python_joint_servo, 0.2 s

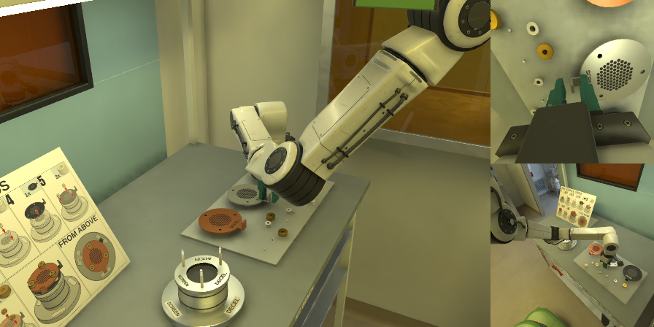R joints -32 40 91 92 -40 -91 -141, 683 -212 44, 0 0 -100, 99 -15 0, 26. Torso joints 551. Base. Camera 397 835 688, 29 -85 -45, -95 -32 0
arm.servo_j([-0.555, 0.701, 1.580, 1.612, -0.701, -1.594, -2.469])
arm.gripper.move(0.026)
torso.move(0.551)
base.move(0.000, 0.000, 0.000)

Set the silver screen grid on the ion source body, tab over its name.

arm.servo_j([-0.559, 0.701, 1.582, 1.617, -0.701, -1.596, -2.469])
arm.gripper.move(0.000)
